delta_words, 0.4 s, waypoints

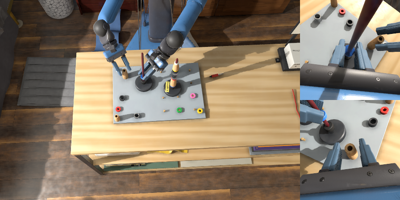R -130 1213 637, 43 64 -64, -83 0 -55, 41. L -35 1182 597, -62 64 -44, -58 0 81, 24. Base. Camera 1290, 0 93 37, 100 0 0

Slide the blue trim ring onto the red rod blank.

R down 32 away 1 tipaway 0 L down 31 tipaway 0 close 24 B500500500
